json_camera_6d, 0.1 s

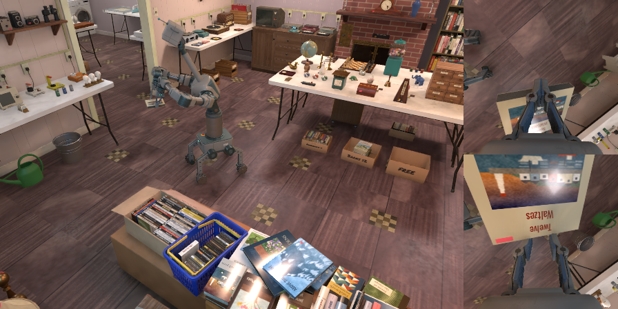R -681 -491 2714, -27 85 46, -89 -4 -44, 32. L -623 -406 2593, -32 85 41, -87 -9 -48, 0. Base. Camera 1637, 0 -83 -56
{"right": {"position": [-0.681, -0.491, 2.714], "rotation": [0.357, 0.528, -0.770, -0.895, -0.044, -0.445], "gripper": 0.032}, "left": {"position": [-0.623, -0.406, 2.593], "rotation": [0.375, 0.510, -0.774, -0.870, -0.094, -0.484], "gripper": 0.000}, "base": [0.000, 0.000, 0.000]}

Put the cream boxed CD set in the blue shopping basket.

{"right": {"position": [-0.678, -0.489, 2.710], "rotation": [0.369, 0.515, -0.774, -0.891, -0.041, -0.451], "gripper": 0.032}, "left": {"position": [-0.625, -0.410, 2.597], "rotation": [0.370, 0.521, -0.769, -0.870, -0.096, -0.484], "gripper": 0.000}, "base": [0.010, 0.054, 0.029]}
